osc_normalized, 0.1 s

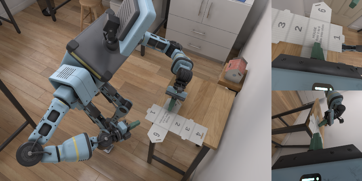R 384 -176 52, 38 90 -23, 8 21 97, 0. L 495 9 23, -1 -68 -74, -100 2 0, 0. Base. Camera 629 -643 1006, -30 54 -79, 87 48 0

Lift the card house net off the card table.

[0.000, 0.000, 0.000, 0.000, 0.000, 0.000, 1.00, 0.002, -0.013, -0.025, -0.019, -0.001, 0.000, 0.99, 0.000, 0.000, 0.000]
